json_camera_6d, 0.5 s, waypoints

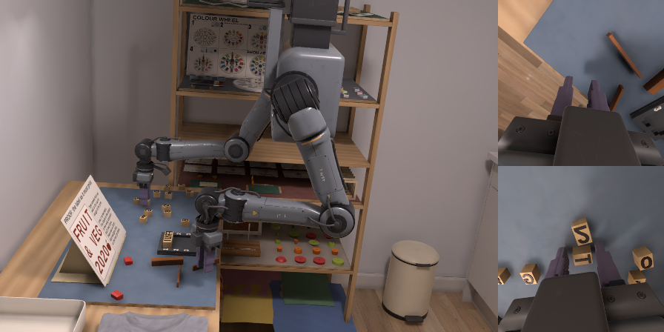R -409 132 2181, -7 94 33, 1 -33 94, 42. L -131 295 1646, -8 94 34, -61 -31 73, 26. Base. Camera 920, 8 -94 -33
{"right": {"position": [-0.409, 0.132, 2.181], "rotation": [-0.997, -0.070, -0.017, 0.008, -0.332, 0.943], "gripper": 0.042}, "left": {"position": [-0.131, 0.295, 1.646], "rotation": [-0.788, 0.147, -0.598, -0.611, -0.313, 0.728], "gripper": 0.026}, "base": [0.000, 0.000, 0.000]}

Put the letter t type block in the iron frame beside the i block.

{"right": {"position": [-0.408, 0.125, 2.178], "rotation": [-0.997, -0.071, -0.017, 0.008, -0.332, 0.943], "gripper": 0.019}, "left": {"position": [-0.131, 0.295, 1.646], "rotation": [-0.788, 0.147, -0.598, -0.611, -0.313, 0.728], "gripper": 0.026}, "base": [0.000, 0.000, 0.000]}
